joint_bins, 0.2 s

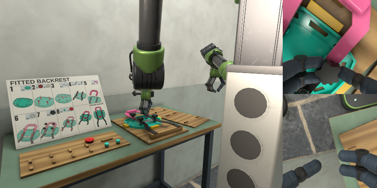R joints 29 -15 128 -37 -95 -120, 307 -425 167, 0 0 -100, 15 99 0, 23, tips 0 -20 129, 12 20 131, -12 20 131. L joints -32 13 77 21 -56 147, 512 -83 46, -1 0 -100, 52 -85 0, 18, tips 0 18 127, 12 -17 131, -12 -17 129. Torso joints 741. Base. Camera -286 511 355, 80 -56 -19, -57 -82 0

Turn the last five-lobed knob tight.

128 128 128 128 128 128 47 128 128 128 128 128 128 128 128 128 132 131 124 149 115 88 3 128 123 125 128 132 125 128 132 126 128 128 128 128
